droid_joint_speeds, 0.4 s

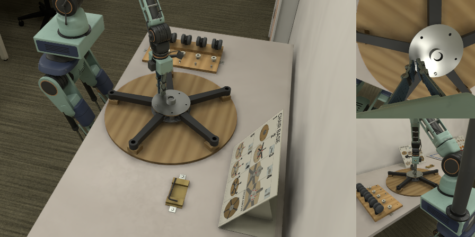R joints -6 41 -32 107 33 41 89, 484 -155 78, 0 1 -100, 72 -70 0, 7. Torso joints 388. Base. Camera 848 -1335 1116, -17 69 -70, 97 25 1

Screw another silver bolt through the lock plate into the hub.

[0.00, 0.00, -0.01, 0.00, 0.01, 0.00, 0.02, 0.86, 0.000, 0.000, 0.000, 0.000]
